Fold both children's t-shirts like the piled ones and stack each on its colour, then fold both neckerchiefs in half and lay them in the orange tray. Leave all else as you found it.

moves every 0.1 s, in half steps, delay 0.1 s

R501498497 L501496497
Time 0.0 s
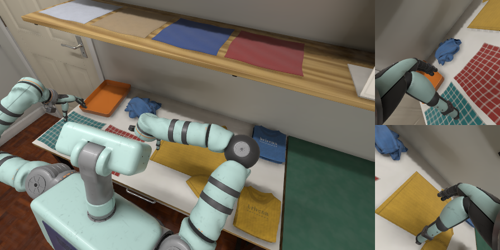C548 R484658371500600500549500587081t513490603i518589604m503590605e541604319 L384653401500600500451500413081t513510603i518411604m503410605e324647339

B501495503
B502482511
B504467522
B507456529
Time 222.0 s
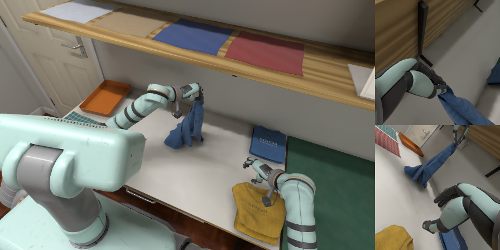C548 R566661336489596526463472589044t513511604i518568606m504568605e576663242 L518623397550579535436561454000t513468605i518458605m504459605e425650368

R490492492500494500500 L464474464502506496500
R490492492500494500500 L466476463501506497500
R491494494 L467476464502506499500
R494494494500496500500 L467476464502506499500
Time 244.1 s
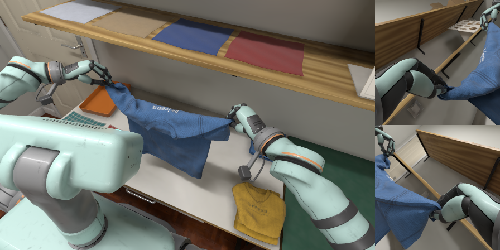C548 R531590336473571565473429565000t512534604i518538604m503540606e586602234 L443590373565571527435571473000t512468605i518458605m503459605e339614338

hold
R498498497 L499498496
R499508498e503514505 L501508497e501510502
R500524500e509540513 L501524502e504530509
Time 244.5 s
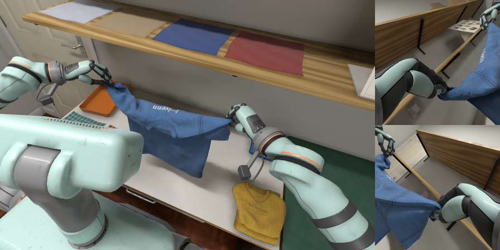C548 R531590336473571565473429565000t512534604i518538604m503540606e586602234 L443590373565571527435571473000t512468605i518458605m503459605e339614338

R502540503e511558517 L502540503498500501500e506548513
R502550503498500501500e512568518 L502548503e505562516
R500546500e512568518 L500546500e505562516
R499538498e510562520 L498540497e504556514
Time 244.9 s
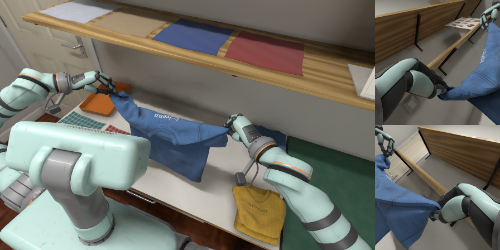C548 R532602337473571565474430566000t512534604i518538604m503540606e589617239 L443602374565571527435570472000t512468605i518458605m503459605e340628341

R497536495e510560520 L498536497e505554516
R497530495e508552516 L499530496e507546514
R499530496e508548516 L499530496e505544516
R499530496e508548516 L498530497e504544514
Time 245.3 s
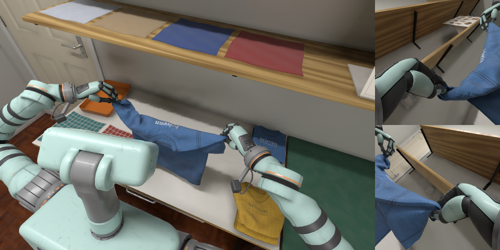C548 R532610337473571565473430566000t512534604i518538604m503540606e590627242 L443610374565571527435570472000t512468605i518458605m503459605e341636344

R499528496e508548516 L498528497e503542512
R497526495e506548517 L498526494e505544516
R496516493502498499500e508540519 L497516492502502499500e508538519
R497502492 L497502492e504518509
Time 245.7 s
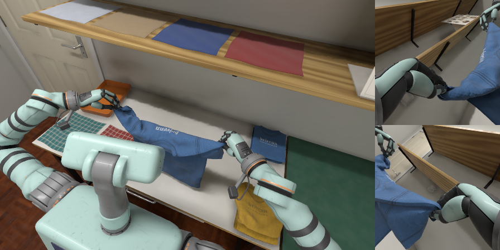C548 R531617337473571565473430566000t512534604i518538604m503540606e592638245 L443616373565571527435570472000t512468605i518458605m503459605e343646347

R498494494502500499500 Le499506503
hold
hold
hold
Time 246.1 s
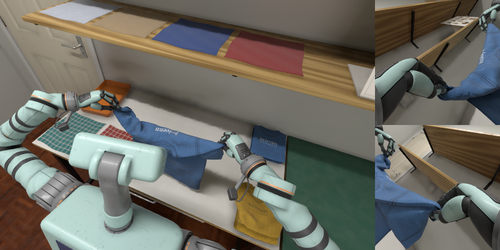C548 R531616336473571565473429565000t512534604i518538604m503540606e592640247 L443616372566571527435571473000t512468605i518458605m503459605e343649348

hold
hold
hold
hold
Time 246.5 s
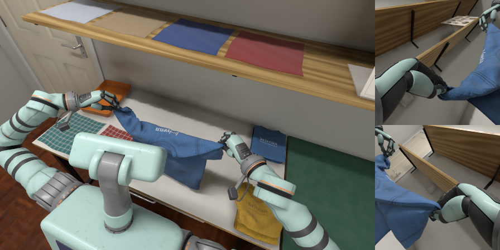C548 R531616336473571565473429565000t512534604i518538604m503540606e592640247 L443616373566571526435571473000t512468605i518458605m503459605e343649348

hold
hold
hold
hold
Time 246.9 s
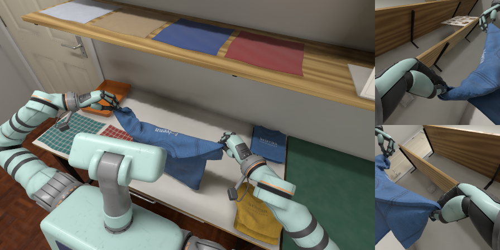C548 R531616336473571565473429565000t512534604i518538604m503540606e592640247 L443616373566571526435571473000t512468605i518458605m503459605e343649348

hold
hold
hold
hold
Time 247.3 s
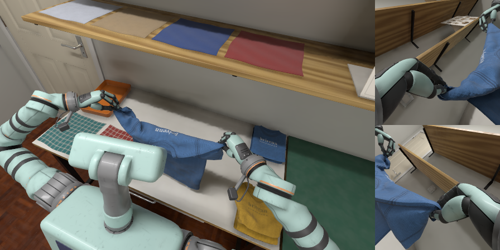C548 R531616336473571565473429565000t512534604i518538604m503540606e592641247 L443616373566571526435571473000t512468605i518458605m503459605e343649348

hold
hold
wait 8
R507516514 L508514516
R515534533499500498500 L516532535501498502500
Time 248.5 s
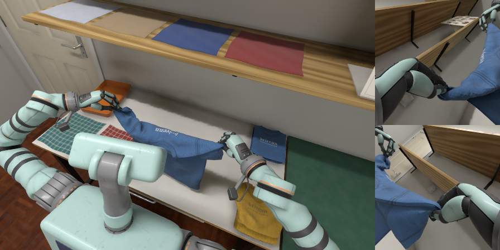C548 R531617337473571565473429565000t512534604i518538604m503540606e592641247 L443617373566571527435571473000t512468605i518458605m503459605e343649348

R520540542497500499500 L518538543499498503500
R520538542 L517538541499500503500
R518540538497500499500 L516540540499500503500
R517542537496500498500 L515542538499500503500
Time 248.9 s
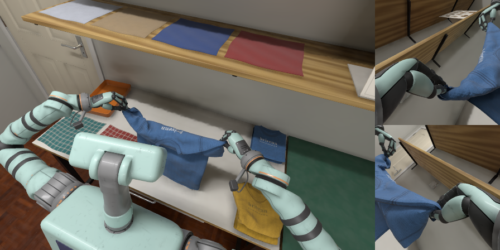C548 R536626346473572564473431567000t512534604i518538604m503540606e592641247 L447626383564572526434569472000t512468605i518458605m503459605e344649349

R515542538496500498500 L515544538499500506500
R515542538496500498500 L514544539499498506500
R518544538496502498500e493454512 L514542539498498504500
R520544537496502498500e507500529 L515544538498500504500
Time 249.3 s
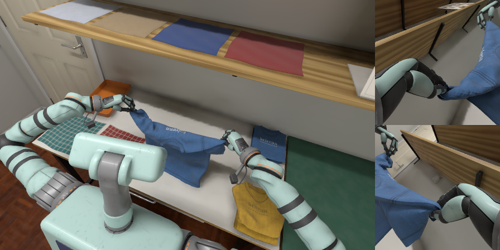C548 R539637356474574561472433569000t512534604i518538604m503540606e592634249 L451637392562574526431567471000t512468605i518458605m503459605e345649351

R520544537496500498500e518548546 L516544540501500504500
R517546537496500498500e518564550 L516542540501500504500
R517546537496500498500 L516542540498500504500
R515544538496500498500 L515544538498500504500
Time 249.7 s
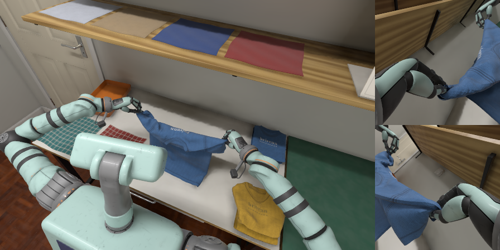C548 R544648365475576559471436571000t512534604i518538604m503540606e594640257 L455648402559577524429564471000t512468605i518458605m503459605e348649355

R515544538496500498500 L514544536501498504500
R517546537496500498500 L512544537501498504500
R517546537496500498500 L514544539498500504500
R518546538495502496500 L515546538498500504500
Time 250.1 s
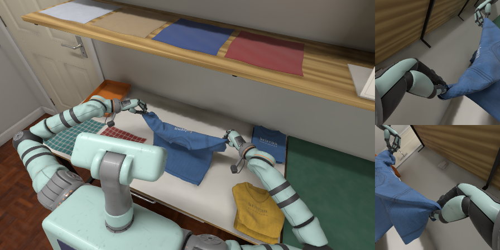C548 R547658374476579557470438573000t512534604i518538604m503540606e595651266 L458658411557579524427561470000t512468605i518458605m503459605e353656361

R518546538 L515546538499500506500
R517544537496500498500 L515544541
R517544537496500498500 L515544538499500503500
R517544537496500498500 L515544538498498504500
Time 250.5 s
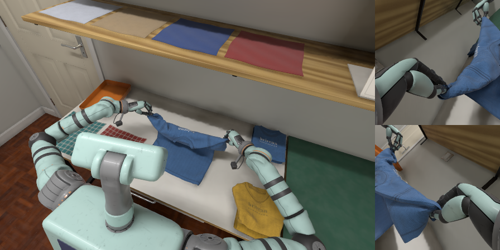C548 R551670383477581554469441575000t512534604i518539604m503540606e594659273 L462669420554581522425559469000t512468605i518458605m503459605e359664366

R518544538496500498500 L515542541499498506500
R518544538496502498500 L515542541499500506500
R518544538495502496500 L514544539499500506500
R518542538495500496500 L514542539499498506500
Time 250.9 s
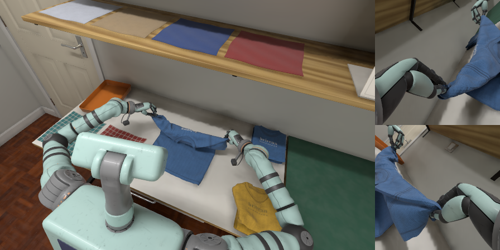C548 R556680392478583551468444577000t512534604i518539604m503540606e592666281 L466680430551583521423555468000t512468605i518458605m503459605e367671370

R517542537496500498500 L514542539499498506500
R518542538496500498500 L515542538499500506500
R518542538493500497500 L516542540499500506500
R517542537493502497500 L514542539499500506500
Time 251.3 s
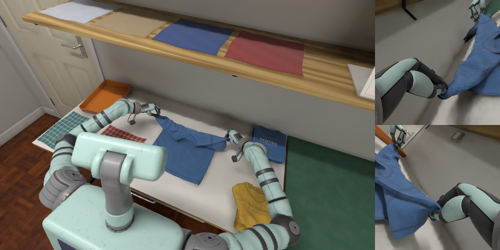C548 R560691401479585548467448579000t512534604i518539604m503540606e588672289 L469691439548586519421552467000t512468605i518458605m503459605e376676374

R515536531 L510536534
R514532525498500497500 L506532527501498504500
R513530520495500496500 L506528524499498506500
R512526518 L505526523
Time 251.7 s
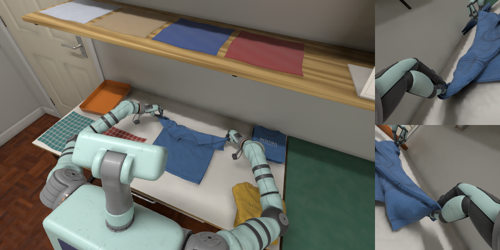C548 R563700408481588544466452581000t512534604i518539604m503540606e583677297 L471700447545588518419548466000t512468605i518458605m503459605e385680376

R508514512 L503514512499500503500
hold
hold
L498496497
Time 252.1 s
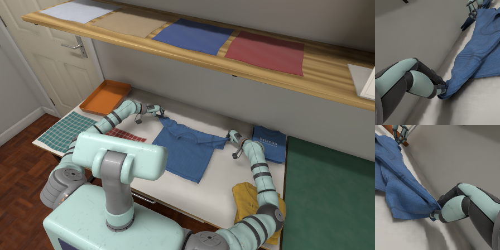C548 R565703411481588544466453581000t512534604i518539604m503540606e581678300 L472703449543588517418547466000t512468605i518458605m503459605e389681378

hold
hold
R499496498 L500496500
L500496500
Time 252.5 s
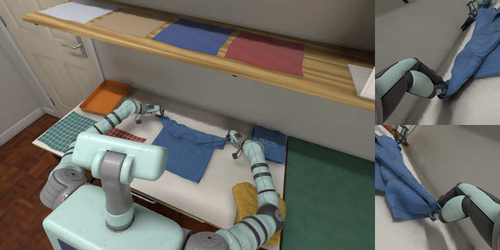C548 R565703411482588544466453581000t512534604i518539604m503540606e581678300 L472703449543588518418547466000t512468605i518458605m503459605e389681377

R501494497
hold
R499496498
hold
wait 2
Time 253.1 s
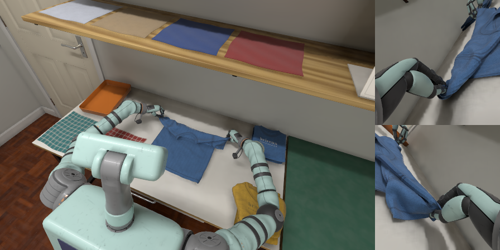C548 R565703411482588544466453581000t512534604i518539604m503540606e581678300 L472703450543588518418547466000t512468605i518458605m503459605e389681378

R505500497492500495500 L494500502497500507500
R512504497484500494500 L487502506495500515500
R513504498484500494500 L485504510495500518500
R513504498483500492500 L485504510494500516500
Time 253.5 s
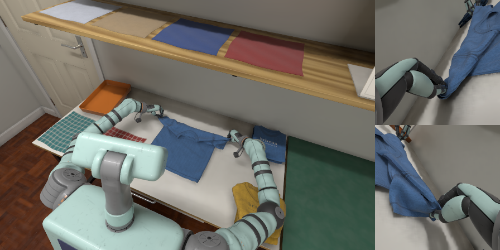C548 R567704410484592537465460585000t512534604i518539604m503540606e581676302 L470704451537592515415540465000t512468605i518458605m503459605e390679379

R515504497483500492500 L486504507492500517500
R515502497483500492500 L486504507493500519500
R514504496483500492500 L484504508495500518500
R514504496484500494500 L486504507494498516500
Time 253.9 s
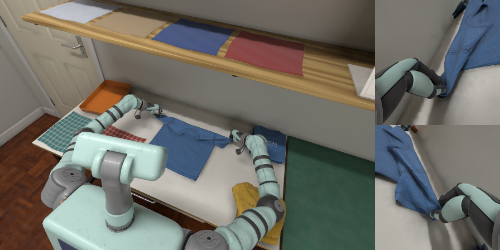C548 R570706410490596525463473589000t512535604i518539605m503540606e580672306 L467706453525596510411527463000t513467605i518458605m503459605e393674381

R508500497 L491500504
Li496527483
R501496497499500498500i495474483
hold
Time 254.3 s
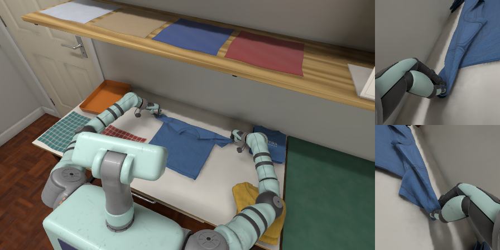C548 R572707410491598519463479590000t512535604i518540605m503540606e580670308 L465707454519598508410521462000t513467605i518458605m503459605e394672383

hold
Rt506533480i496479487m502488492 Lt505466480i497523487m501510493
Rt503513493i499496497m500502497 Lt502486493i499505496m500497498
Rt501490500i500516501m500516500 Lt500509499i500487500m500487500
Rt501482501i500521502m500518500 Lt500516500i500482500m500484500
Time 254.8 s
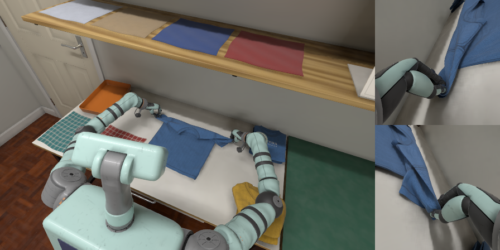C548 R572707410492598519463480590000t512535603i519543605m502543605e579669309 L465707454519598508410521462000t513467604i518456605m503456604e394672383

Rt501479501i498519499m501518500 Lt500519501i499481500m500482501
Rt500487501i499511499m501509500 Lt500513501i499490500m500489501
Rt500496500i500503499 Lt500504500i500497500m500495500
Ri500499500
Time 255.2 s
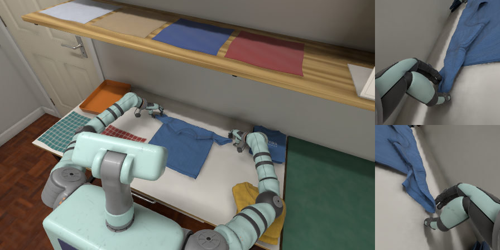C548 R572707410492598519462480590034t513516605i517563605m503562605e580669308 L465707454519598508410521462033t513484604i517438605m503438605e394672383

Li500501500
Rm500499500
hold
Lm500501500
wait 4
R499492496500502500500 L498492497
R502484496 L496486498500498500500
R502478496500502500500 L497480499
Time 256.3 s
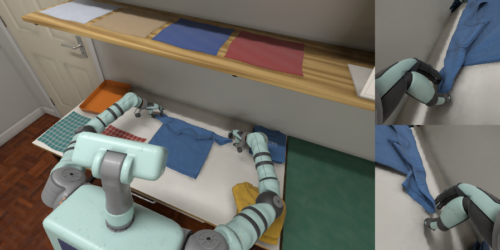C548 R572706410492598519463480591032t513517605i518562605m504561605e580669308 L465706454519598508410521462032t513483604i518438605m503439605e394671383

R502478496501504502500 L497478499500498500500
R503480498502504499500 L496478501500496500500
R503480498500504500500 L496480501500496500500
R502480496500504500500 L494480499500496500500
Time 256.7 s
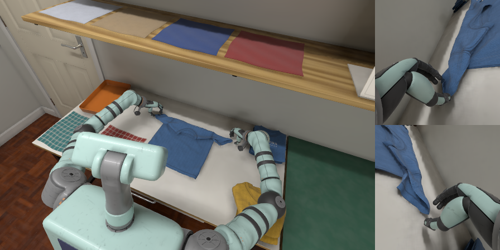C548 R573703410493598519465479591032t513517605i518562605m504561605e581667308 L464703455519598508411521460032t513483604i518438605m503439605e393670383

R502478496 L496480498
R487476494499508498500 L506476487499492503500
R463476491494514499500 L520474468498486504500
R449474488493518500500 L528474455496482505500
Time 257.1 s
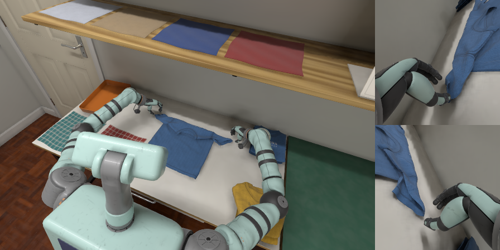C548 R573699409494598519469480593032t513517605i518562605m504561605e582665307 L464699454518598509412520456032t513483604i518438605m503439605e392668383

R446472487493520500500e501470504 L531474453495480508500
R445474488493518500500 L531474456495482508500
R445474488492518498500 L530474454496482505500
R447476489492520498500 L531476453494480506500
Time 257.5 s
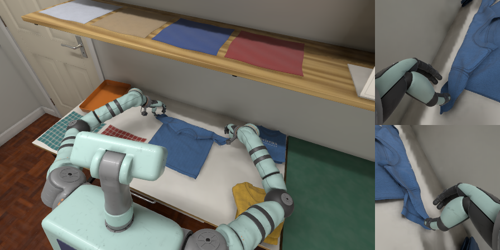C548 R560693407497599513484486598032t513517605i517562605m504561605e583657307 L472693443511599508420513442032t513483604i518438605m503439605e389662383

R447474489493520500500 L531474456494480506500
R451482491493516500500 L529482460494484506500
R456494495493512500500 L527494465493488504500
R460502497491510501500 L526502471493490504500
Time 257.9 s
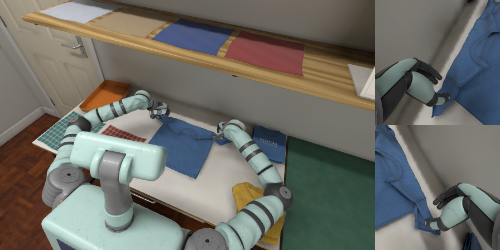C548 R550689405500600509496491600032t513517605i517562605m504561605e582654310 L477689435506600506427508432032t513483604i518438605m503439605e392659385

R463504498491510501500 L525504472494490506500
R463504498493510500500 L525504472496490505500
R463502498493510500500 L525504472496490505500
R472502497496508501500 L519502478495492503500
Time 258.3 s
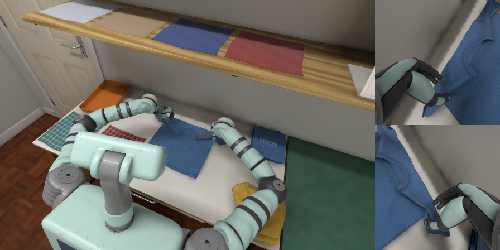C548 R541691405500600502504498600032t513517605i517562605m504561605e578653315 L483691429501600502433502426032t513483604i518438605m503439605e397658386

L508498490
hold
hold
hold
R496498493 L497498492
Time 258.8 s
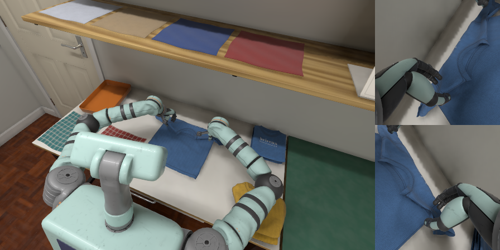C548 R538692405500600500508500600032t513517605i517562605m504561605e576653317 L486692426500600500435500424032t513483604i518438605m503439605e400657387

R476500470 L486500468
R455502446 L476502442
R445502433 L470500429
R445502431 L468502425
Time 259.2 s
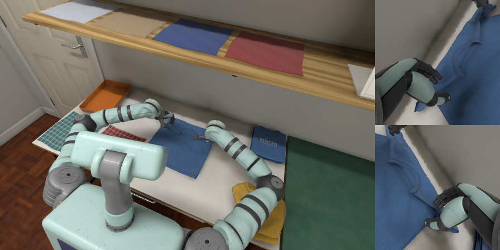C548 R533692399500600501508499600032t513517605i517562605m504561605e577653316 L483692420500600500435500424032t513483604i518438605m503439605e395658386

R446504432497500499500 L469504427
R446504435 L470506429
R446504435 L470504429
R445504433 L472504428
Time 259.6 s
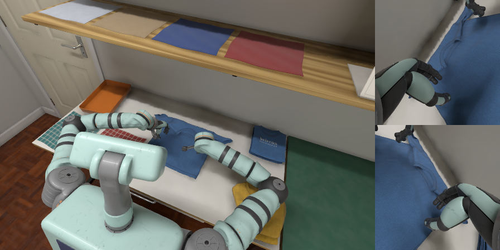C548 R521694384500600500508500600032t513517605i517562605m504561605e578652314 L477694404500600500436501424032t513483604i518438605m503439605e387657383

R445502433 L471504426
R450504437 L472502432
R470502462 L483500459
R491498487 L495500484
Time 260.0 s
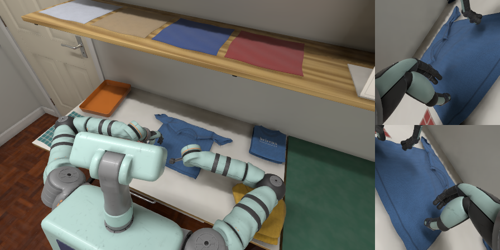C548 R509695370500600500508500600032t513517605i517562605m504561605e576651317 L470695389500600500435501424032t513483604i518438605m503439605e381656381

hold
hold
hold
hold
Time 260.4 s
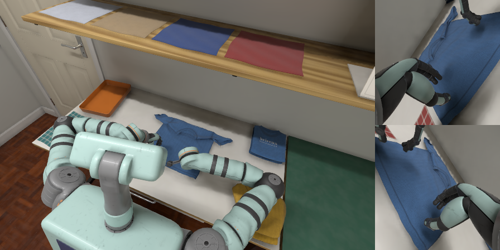C548 R508695368500600500508500600032t513517605i517562605m504561605e576651317 L470695387500600500435500424032t513483604i518438605m503439605e380655381

hold
L501496497
hold
L501496497
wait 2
R497512495 L499512496
R496528493 L499526496
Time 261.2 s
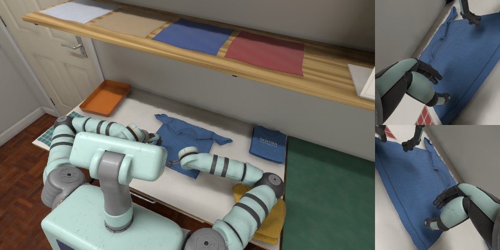C548 R508696368500600500508500600032t513517605i517562605m504561605e576651317 L470695387500600500435500424032t513483604i518438605m503439605e381655381

R497532492 L499532496
R500532493 L497532495
R497532492 L497532495
R497530492 L498530494
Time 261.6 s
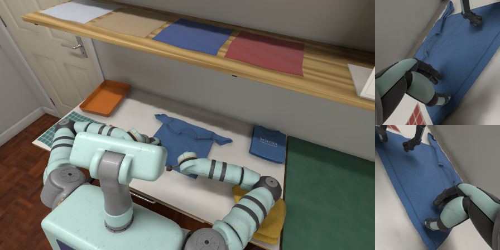C548 R507704367500600500508500600032t513517605i517562605m504561605e576658317 L469704386500600500435500424032t513483604i518438605m503439605e380662380

R498520494 L499520496
R501510497 L501510497
R499506498 L501506497
R499506496 L501504497
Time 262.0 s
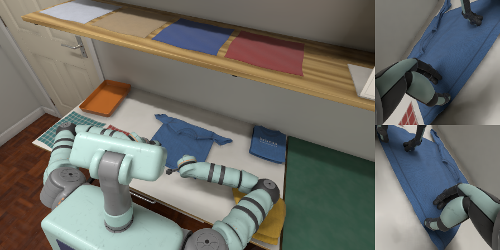C548 R507708366500600500508500600032t513517605i517562605m504561605e576660316 L469708386500600500435500424032t513483604i518438605m503439605e380664379

R501502490 L501502490
R502502482m500501500 L501500480
R503502479500498500500 L501500476500498500500m500499500
R503502479 L502500477
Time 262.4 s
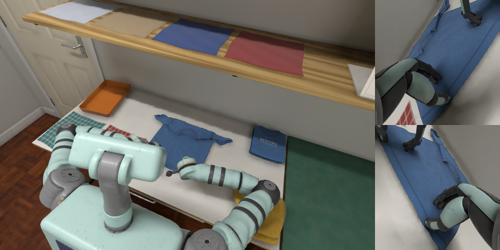C548 R507708364500600500507500600031t513518604i517562605m504562605e576661315 L469708383500600500436501423032t513483604i517438605m503439605e381665380

R504502476498498501500 L504500476
R504502476 L502500475498498501500t500500501m501500501
R502502477500498500500 L501500476
R502502477t500498500i501499500 L501500476500498500500
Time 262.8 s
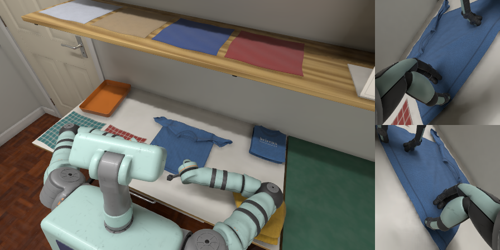C548 R508708360500600500506500600031t513518604i517562605m504562605e578661313 L470708379500600500437500422032t512483605i517438605m504438605e382666380

R502502477m500499500 L502500475
R502502477498498501500 L502502475i501501500
R504502476t500497501 L501502476498498501500t501501500
R504502476500498500500 L501500476m499500500
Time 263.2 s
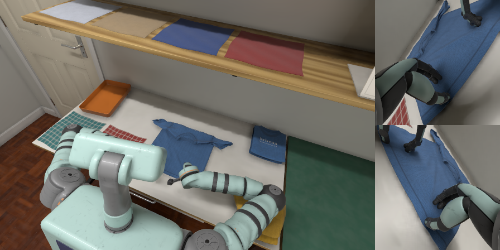C548 R508708356499600500505500600031t513518604i518562605m504562605e579661311 L470708374500600500438501422031t512482605i518439605m504438606e384667380

R503502479 L502500475
R503502479i499499500 L502502477500498500500
L502500484
R500502493t499497500 Lt501502500i499500500
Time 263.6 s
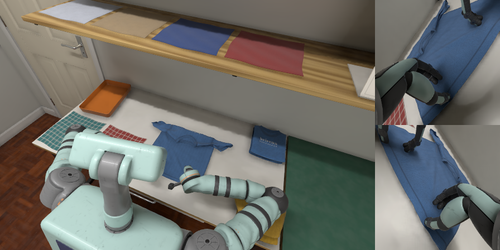C548 R509708352500600500504500600031t513518605i518561605m504561605e581661309 L470708370500600500439500421031t512482605i518439605m503439605e387668381

hold
Rt499496500
hold
R501494497m499500501 L500494500m501499500
R501482502t500498501 L502480503
R502470506500498500500t501500500 L503470505
